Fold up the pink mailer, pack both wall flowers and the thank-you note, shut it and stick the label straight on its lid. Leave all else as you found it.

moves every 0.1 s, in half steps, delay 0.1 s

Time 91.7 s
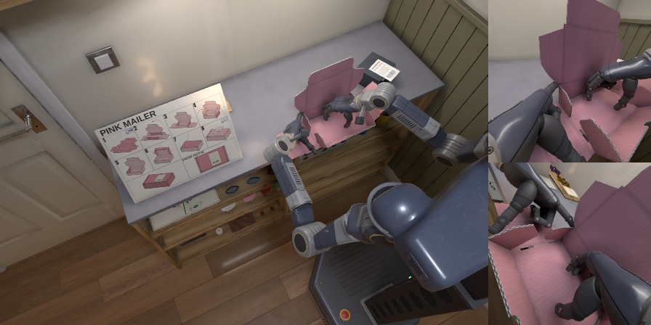C561 R582774443499600500416499555063t515508624i524586625m506585625r490540566l479539560e667752393 L556774427571568517517506402096t517529616i529357597m505460564r490463559l479462554e545754320

Rt499510500m501507502 L534498505506472485500i505499499
L525492505500482479500i502500500
Rt499510499 L517490503495494472500t502503498i498501501
L514494503494500467500t508503498i494502503
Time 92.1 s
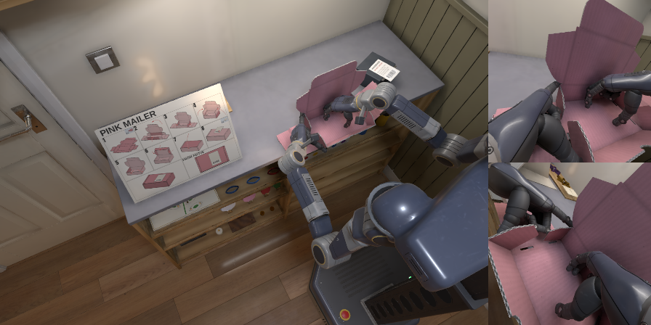C561 R583774443499600501416499555063t515508624i524586625m506586625r490540566l479539560e667752393 L561774428573560533538506408096t513530615i531355595m505460564r490463559l479462554e557759314

L511498504494502467500t511503498i491503503
Rt500510500 L508500502496502479500t511501500i490504504
Rt500509500 Lt508497503i494501500l500500501
Lt504497503i500500499l500500502
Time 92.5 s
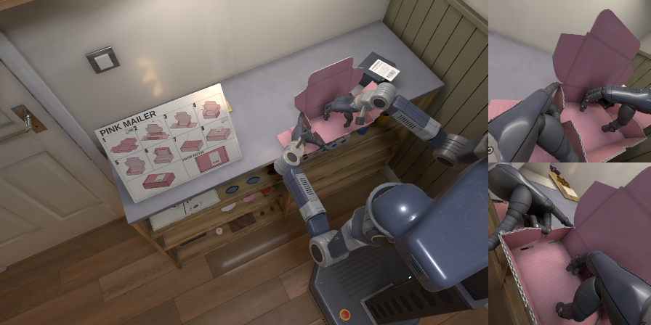C561 R583774443499600501416499555061t514509624i524586625m506586625r490540566l479539560e667752392 L562771429584544532538495408096t514534611i524357597m505460564r490463559l479462554e556758316

Rt500508500
hold
Lt503497502i505505506l501500500
Rt501507501 Lt504491506i506505507
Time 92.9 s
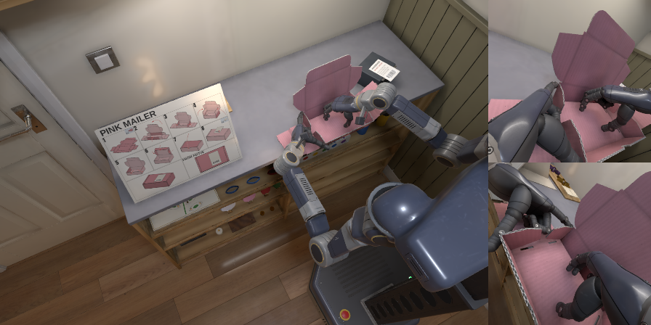C561 R583774443499600501416499555061t514510624i524586625m506586625r490540566l479539560e667752392 L563771428584543532538494408096t514531613i521357596m505460564r490463559l479462555e556758316

Lt504490506i505504506
Rm502506502 Ll500499500
Rt501506500 Lt504494503i503505505
hold
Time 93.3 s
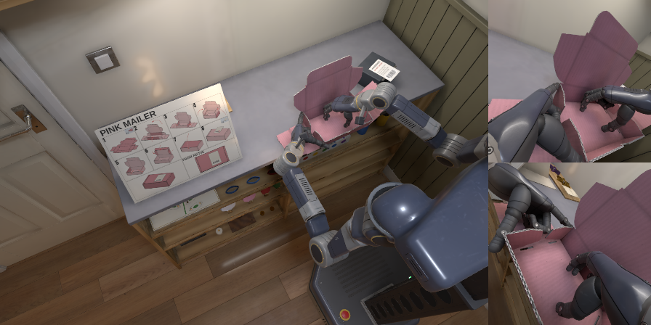C561 R583774443500600501416499555061t514510625i524586625m506586625r490540566l479539560e667752393 L562771428585543532538494408096t515527616i523357598m505460564r490462559l479462554e556758316

Li502505505
Rt501506500
Rt501505500
hold
Rm501507501
hold
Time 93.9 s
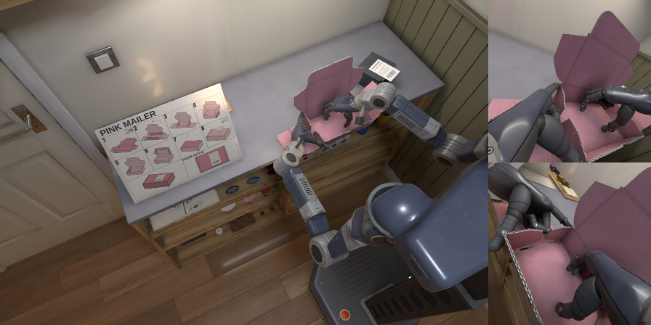C561 R583774443499600501417499555061t515509625i524586625m507585625r490540566l479539560e667752393 L562771428585542532538494408096t515528616i524359600m505460564r490462559l479462554e556758316

hold
Rt502504500 L516506504498500499500
L522506506498498499500
L527506506
L529506505497498501500l500501501
Rm501507502 L525512505
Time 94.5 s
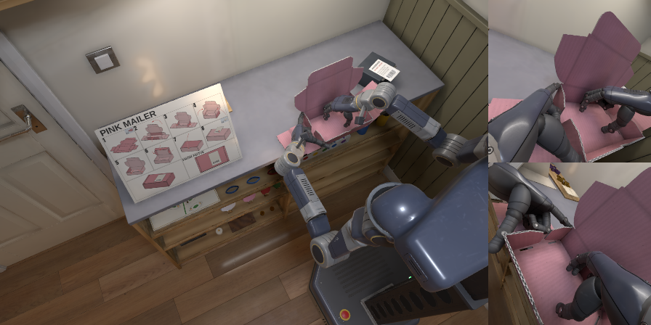C561 R583774443500600501416499555062t514508624i524586625m506585625r490540566l479539560e667752393 L562771429584542534540493409096t514528615i524359600m505460564r490462559l479462554e557759315

L520518505l500502501
Rt505505501
Rt506505501 L519516504498502499500l500500502
Ll501499502
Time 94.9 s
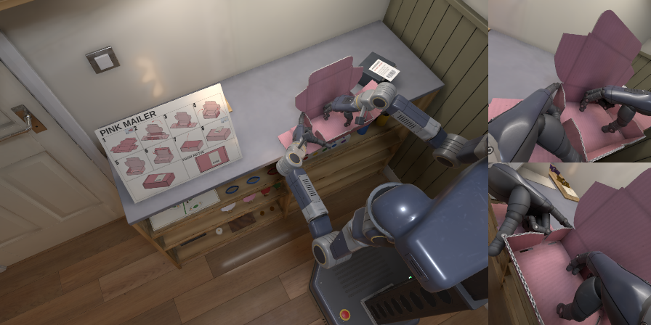C561 R583774443499600501416499555063t512509624i524586625m506587625r490540566l479539560e667752393 L563771429583543535541493409096t515529615i525359600m505460564r490463559l479463554e558759315

Rt507504500
Rm500505501
Rt508504500 L516512504
L512510502
Rt508503501 L508506502499500497500
Rt509503501m501504501 L503504502
L502504501498498499500
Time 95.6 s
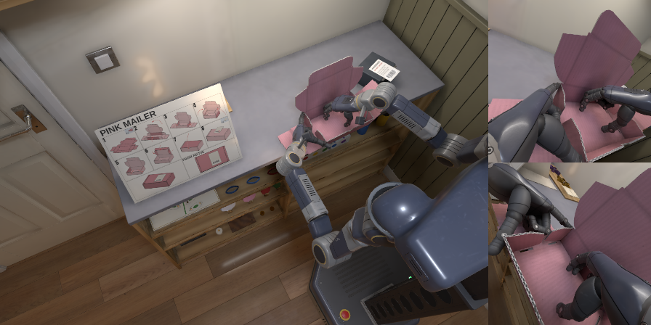C561 R583774443499600501416499555062t513509624i524586625m506587625r490540566l479539560e667752393 L563771429584543534541493409096t515528615i524359600m505460564r490462559l480463555e558759315

L501504503
L501506503500498500500l499499499
Rt509503500 L501506503500496500500l499498498
Rm499503501 Ll498498498
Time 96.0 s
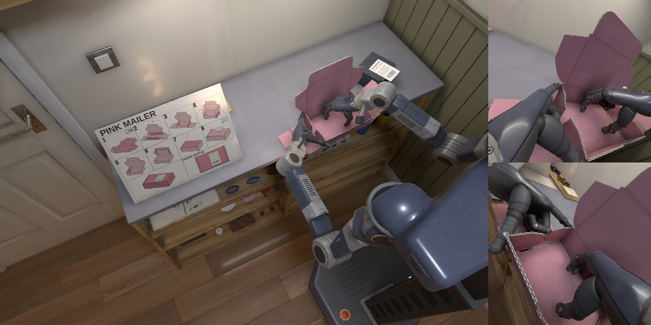C561 R583774443500600501416499554062t514509624i524586625m507587625r490540566l479539560e667752393 L563771429583543535542493409096t515527616i525361602m505460564r490462559l480463555e558759315

Rt509502500 L502504501i500501501
hold
Li500501501l502501502
hold
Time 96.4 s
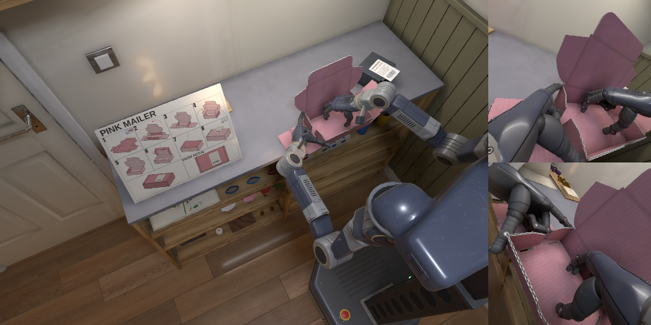C561 R583774443499600501416499554062t514508624i524586625m507586625r490540566l479539560e667752393 L562771429583543536543493410096t516527616i525361602m505460564r490463559l478461553e559759315

Rt510502501m499503502
Lt500502500i500506506l500501501
Lt500499501
Ll500501501
Lt501497502i500504504
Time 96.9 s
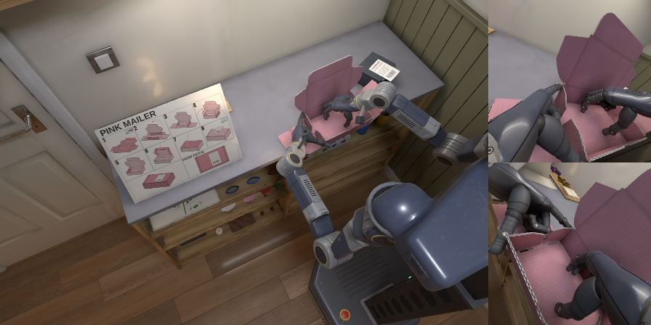C561 R583774443499600501416499554062t516508625i524586625m506586626r490540566l479539560e667752393 L562771429583543537543493410096t515527616i525363604m505460564r490463559l479462554e559759315

Rt507502500 Lt502497502l500500501
Rm500503501
Lt502501499i500505504l500499501
hold
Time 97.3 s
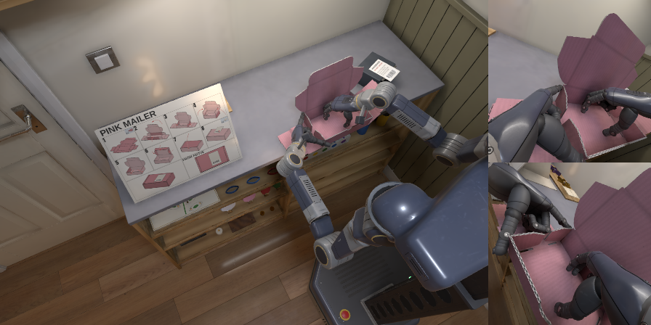C561 R582774443499600501416499554062t517508625i524586625m506586626r490540566l479539560e667752393 L562771429582543537544493410096t516524618i525363605m505460564r490463559l479463555e559759314

Rt506502500 Ll500499500
Rt505502500 Lt502497502i500502502
Lt501496502l501500500
Lt501497502
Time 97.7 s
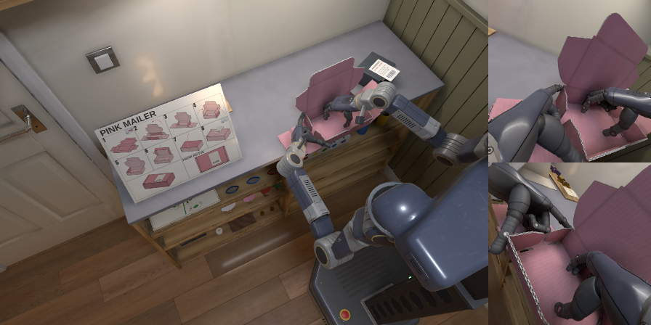C561 R582774443499600501416499554063t517508624i524586625m506586625r490540566l479539560e667752393 L562771429582543537544493411096t516528616i525365606m505460564r490462559l479462554e559759314

Rt504502501
Rm500503501 Ll501501501
L503506499
L499506497498500499500
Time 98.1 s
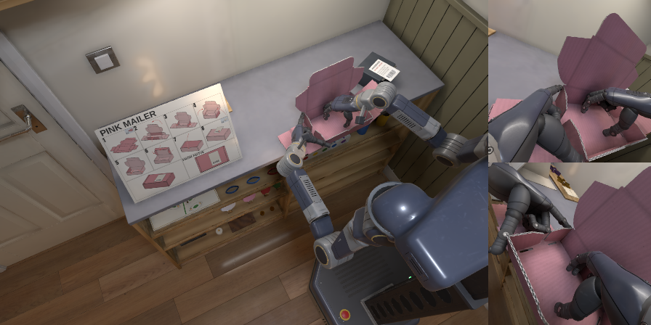C561 R582774443499600501416499554062t517508625i524586625m506586625r490540566l479539560e667752393 L562771429582543537544493410096t515527616i525364605m505460564r490462559l479462554e559759314

Rt503502500
hold
Ll499499500
Rt502501500 Lt502498501l499498500
Ll498498500
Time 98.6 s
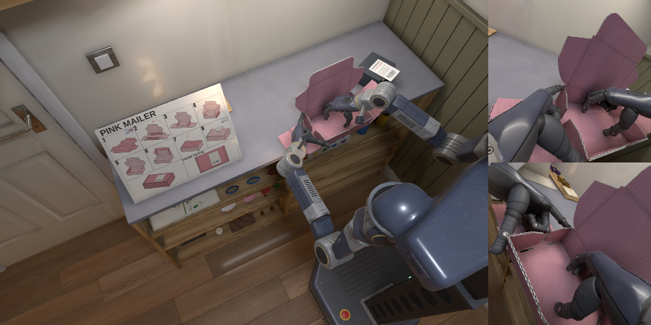C561 R583774443499600501416499554062t516508624i524586625m506586625r490540566l479539560e667752393 L562771429582543537544493411096t516527617i525364605m505460564r490463559l479462554e559759314

hold
Rt502501500 Lt501496502i499506505l500500501
Rt501501500 Lt500494503i498511509l501501502
Rm501502501 Ll503502503
Rt501501501 Lt501494503
Li499507505l503501502
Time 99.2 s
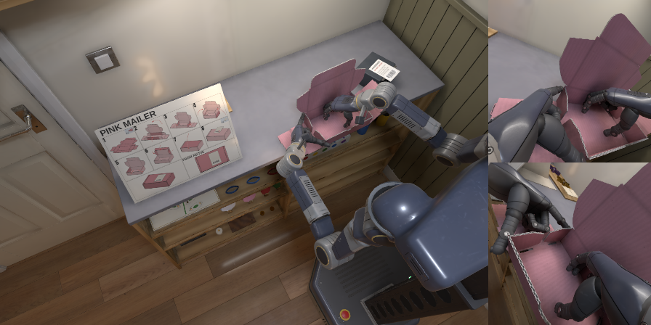C561 R582774443499600501416499555063t516508624i524586625m506586625r490540566l479539560e667752393 L562771429582543538545493411096t516525617i525367608m505460564r490463559l479462554e559759314

L505506499498502499500t502495503l502500501
Li500505504l501499499
Rt500501500
hold
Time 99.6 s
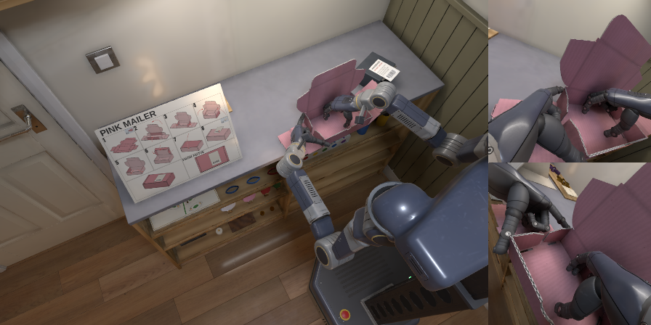C561 R582774443499600501416499555062t516508625i524586625m506586625r490540566l479539560e667752393 L561771429582543538545494411093t517523619i524368609m505460564r491462559l480463555e560759314

hold
L507512500
R504518493 L507516500
R507482495498496499500t499501500m501502501 L507516500l498499500
R512442495497492501500m501501501 L507516500l497499500
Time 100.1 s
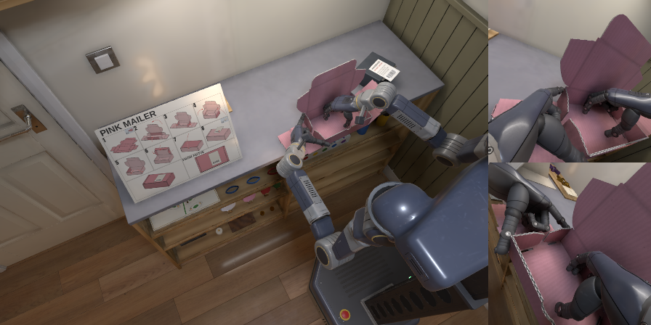C561 R583774443499600501416499555062t516509624i524586625m506587625r490540566l479539560e667752393 L561771429582543539545494411093t518523619i525369610m505460564r491462559l481463554e560759314

R529414502501486503500t499499500m500499500 Ll496498501
R546414503501480505500m499498499 Lt500496502l497498503
R563424506502474508500 Ll499498504
R576432509503470511500 Ll502498505
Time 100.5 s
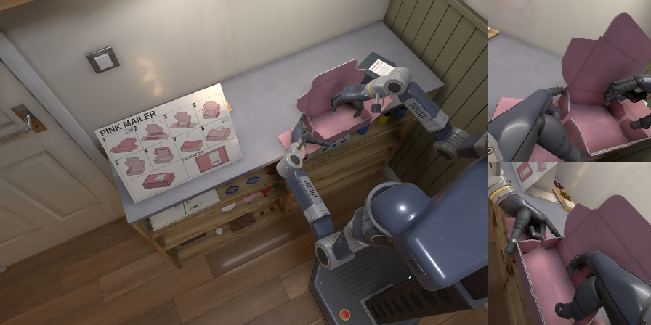C561 R588760443498600501411498546063t515509624i524586625m507587626r490540566l479539560e668750397 L561772429581544539546494411093t519523619i526370610m505460564r490463559l477462553e560759314

R583444515505466512500
R588458523504466514500
R592476532503466515500
R593490539502466517500e543490509
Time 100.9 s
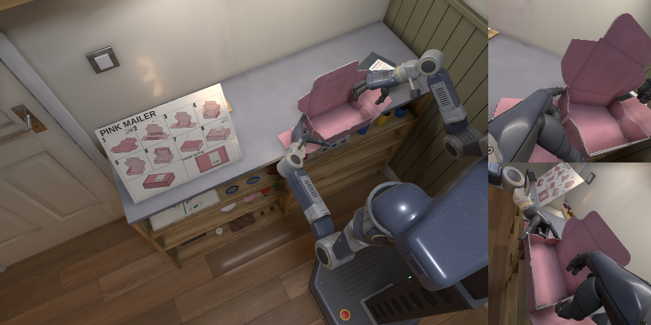C561 R608746447486599503403486521062t515508625i524586625m506586625r490540566l479539560e676749398 L561771429581544538545494411092t518522619i524370611m505460564r490462560l480461555e560759314

R593498544500466516500
R594500545499468518500
R592502545499468518500
R588508543499468518500
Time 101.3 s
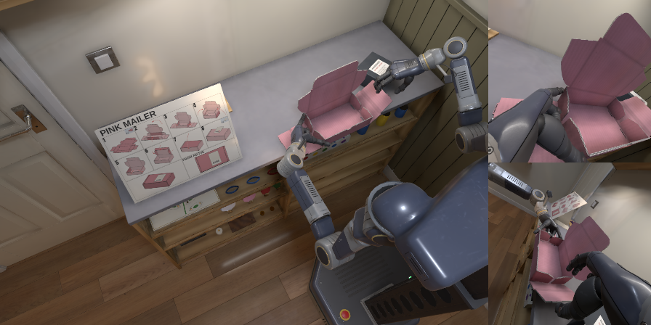C561 R628746456473596498404473496062t515508625i524586625m506586625r490540566l479539560e684746401 L561771429581544538545494411092t518523619i524370611m505460564r490462560l480461555e560759314

R571528536498468520500
R555552529495470520500
R537570524494474522500
R526578519493476521500
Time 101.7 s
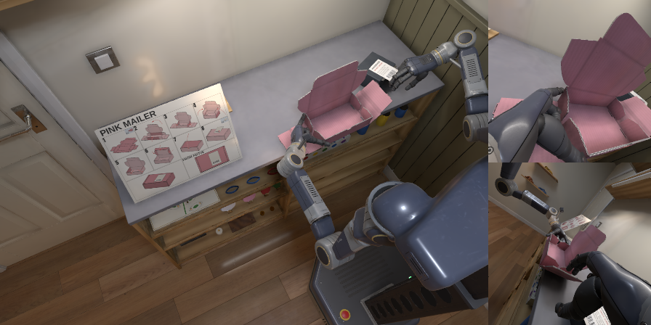C561 R641752463461592490411460478062t515508625i524586625m506586625r490540566l479539560e689740407 L561771429581544538546494411092t518523619i524370611m505460564r490462560l480461555e560759314

R515556511495484513500
hold
hold
R499500497
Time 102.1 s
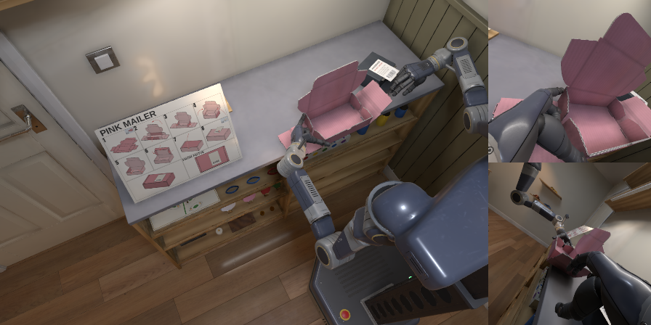C561 R644763465453586481419450469062t515508625i524586625m506586625r490540566l479539560e688735412 L561771429581544538546494411092t518523619i524370611m505460564r490462560l480461555e560759314

R499502497500500500500t500502500i500497500m500498500
R482500492501500498500t500504500i500494500m500495500
R456498484503500495500
R446496478503500495500t500504500i500495500m500495500
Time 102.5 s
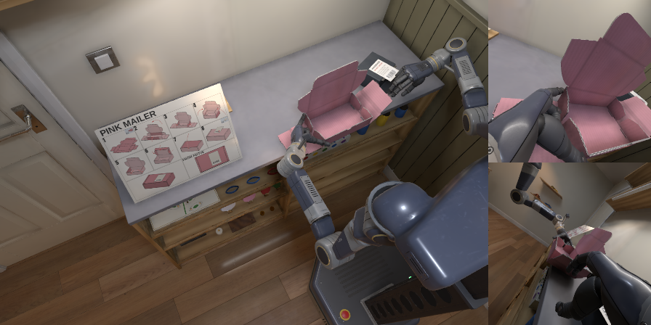C561 R642763464454587482419451469057t515511625i524582625m506583625r490540566l479539560e688736411 L561771429581544538546494411092t518523619i524370611m505460564r490462560l480461555e560759314

R446490478502500497500t500504500m500496500
R450482478500500500500t500501500i500499500m500499500
R455474479497500505500t501512499i499494500m500494499r500500498l500500499
R456476477498500508500t501524495i499487498m500489497r500500497l500500497e491512488
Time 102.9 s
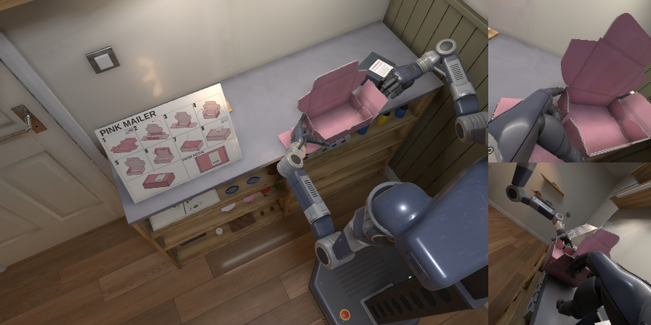C561 R630760459456588483418453468049t515514625i524578625m506579625r490540566l479539560e684741407 L561771429581544538545494411092t518523619i524370611m505460564r490462560l480461555e560759314

R452484475t502528494i499486498m500486497r500500497l501500497
R448490475t499492501i501505501m500504502r500500501l500500501
R446496474499500497500m500511503l500500502
R448504475501500494500m500514503
